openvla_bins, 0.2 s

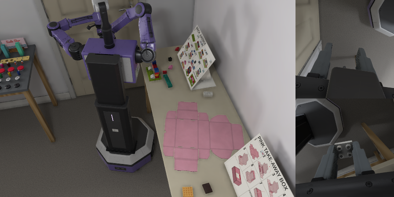R -262 -345 2150, 6 67 74, 16 -74 66, 31. L -370 -484 2262, 5 67 74, 10 74 -67, 47. Base. Camera 1479, -5 -67 -74

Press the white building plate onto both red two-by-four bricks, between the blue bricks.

128 128 128 128 128 128 0 128 128 128 128 128 128 129 165 128 128
